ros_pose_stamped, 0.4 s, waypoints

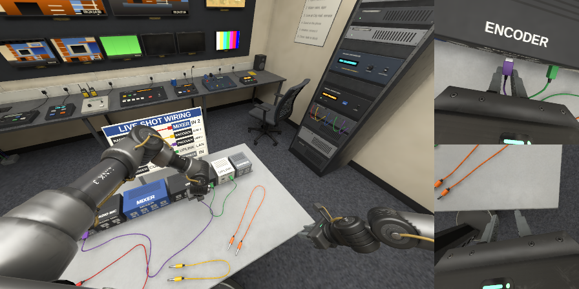R 367 -333 130, 28 25 -93, 64 -77 -1, 35. L 525 150 61, 30 17 -94, 49 -87 0, 19. Base. Camera 133 7 799, 74 7 -67, 9 -100 0
right_pose: {position: {x: 0.3675, y: -0.3335, z: 0.1299}, orientation: {x: -0.923, y: -0.335, z: -0.178, w: 0.068}}
right_gripper: {position: 0.0350}
left_pose: {position: {x: 0.5250, y: 0.1502, z: 0.0612}, orientation: {x: -0.952, y: -0.251, z: -0.169, w: 0.045}}
left_gripper: {position: 0.0191}
base: {forward: 0.0000, left: 0.0000, turn_left: 0.000}

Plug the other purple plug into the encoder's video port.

right_pose: {position: {x: 0.3677, y: -0.3333, z: 0.1299}, orientation: {x: -0.923, y: -0.335, z: -0.178, w: 0.069}}
left_pose: {position: {x: 0.5387, y: 0.1582, z: 0.0611}, orientation: {x: -0.951, y: -0.256, z: -0.165, w: 0.044}}
left_gripper: {position: 0.0000}
